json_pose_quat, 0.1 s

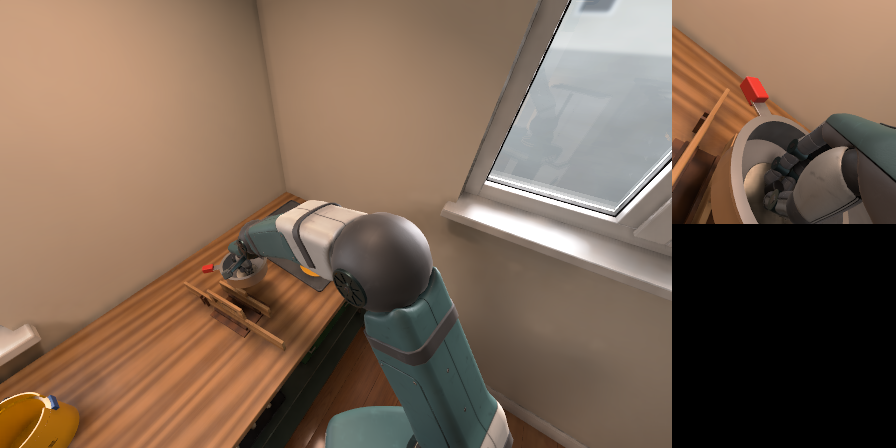R 458 473 184, 1 2 -100, 67 75 2, 4, tips 14 37 124, 25 55 126, 7 56 125. Base. Head 4 42. Camera 24 179 769, 74 5 -67, 7 -100 0
{"arm": {"position": [0.458, 0.473, 0.184], "rotation": [0.002, 0.356, 0.934, 0.010], "gripper": 0.004, "thumb": [0.014, 0.037, 0.124], "index": [0.025, 0.055, 0.126], "middle": [0.007, 0.056, 0.125]}, "base": [0.000, 0.000, 0.000], "head": [0.071, 0.731]}

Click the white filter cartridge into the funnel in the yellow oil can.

{"arm": {"position": [0.458, 0.473, 0.185], "gripper": 0.000, "thumb": [0.014, 0.052, 0.118], "index": [0.023, 0.048, 0.123], "middle": [0.006, 0.047, 0.121]}, "base": [0.001, 0.000, 0.007]}
